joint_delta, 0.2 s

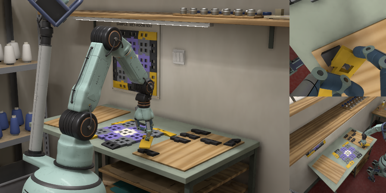R joints -3 10 120 -1 39 58, 379 22 80, 1 0 -100, 57 -82 0, 54, tips 0 28 103, 34 17 147, -34 17 147. Torso joints 195. Base. Camera -1079 -1336 749, 71 66 -23, 68 -73 0

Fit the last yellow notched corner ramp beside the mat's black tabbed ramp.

R446521477494501703485t500500499i478498495m522497494 B500500500
